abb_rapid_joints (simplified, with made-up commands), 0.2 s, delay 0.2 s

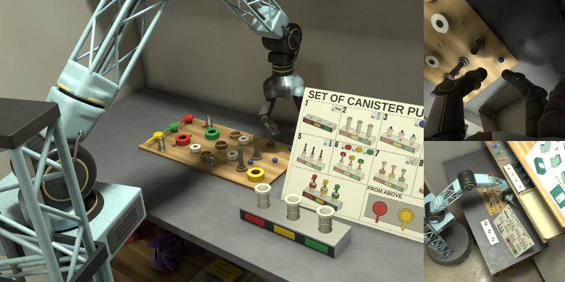R joints 31 37 7 98 -7 46 43, 676 -307 942, -1 0 -100, 43 -90 0, 28, tips 0 -26 176, 30 125 157, 0 25 178, -30 125 157. Torso joints 503. Camera -602 -660 1637, 80 37 -48, 37 -92 -10
MoveAbsJ [31.4,37.3,6.9,98.1,-6.5,45.6,43.1], v10, fine, tool0;
g_MoveTo 27.6;
Set_thumb [0.0,-26.4,176.4];
Set_index [30.3,124.6,157.1];
Set_middle [0.0,24.6,178.0];
Set_ring [-30.3,124.7,156.8];
Set_torso [503.4];

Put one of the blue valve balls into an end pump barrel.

MoveAbsJ [31.3,41.2,6.3,95.5,-6.8,43.7,42.6], v80, fine, tool0;
g_MoveTo 28.0;
Set_thumb [0.0,-27.0,175.8];
Set_index [30.3,124.5,157.2];
Set_middle [0.0,25.2,177.8];
Set_ring [-30.3,123.9,156.6];
